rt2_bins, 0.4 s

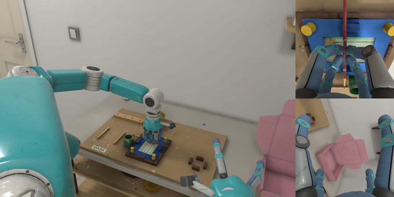R 438 -284 361, 59 78 -22, 78 -48 40, 126, tips 0 -73 123, 72 0 123, 0 72 123, -72 0 123. L 504 222 66, 1 1 -100, -9 -100 -1, 9, tips 0 11 122, 11 0 123, 0 -12 122, -11 0 122. Base. Camera 104 -590 771, 37 80 -48, 91 -41 1

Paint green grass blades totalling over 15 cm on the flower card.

0 128 128 128 128 128 128 0 128 128 128 128 128 128 128 128 128 128 128 128 124 127 167 95 108 127 255 128 128 128 128 128 128 128 128 128 127 128 128 128 128 128
